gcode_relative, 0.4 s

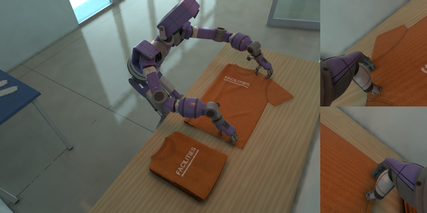R 702 -303 16, 0 0 -100, 100 1 0, 54, tips 15 11 124, 21 80 125, 4 81 125, -12 80 121. L 698 308 16, 0 0 -100, -100 0 0, 55, tips 15 -11 125, 21 -81 125, 4 -81 125, -13 -81 121. Base. Camera 899 -1063 1134, -44 50 -74, 82 57 -10

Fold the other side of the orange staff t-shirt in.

T1 G91 G1 X-4.0 Y-0.9 Z-0.2 A0.0 B0.0 C0.0 S41.8
T1 M100 (thumb) 0.6 3.2 0.0
T1 M100 (index) 0.0 -5.6 0.1
T1 M100 (middle) 0.1 -5.8 -0.3
T1 M100 (ring) 0.0 -7.0 0.0
T2 G91 G1 X-4.5 Y-0.5 Z-1.2 A0.0 B0.0 C0.0 S42.7
T2 M100 (thumb) -0.2 -3.5 0.0
T2 M100 (index) 0.0 5.9 0.0
T2 M100 (middle) 0.1 6.5 0.0
T2 M100 (ring) 0.0 7.1 0.0
